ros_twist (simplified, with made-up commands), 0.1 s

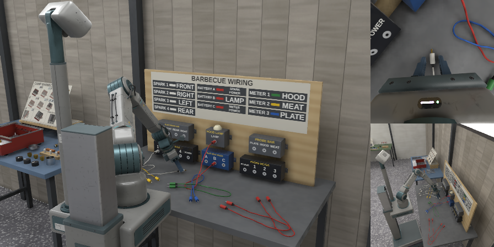R 623 43 23, 28 -36 -89, -79 -61 -1, 32. Camera -1039 -737 773, 88 39 -27, 41 -91 -2

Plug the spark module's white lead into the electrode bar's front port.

twist: {linear: {x: 0.006, y: 0.000, z: -0.025}, angular: {x: 0.00, y: 0.00, z: 0.00}}
gripper: {position: 0.032}
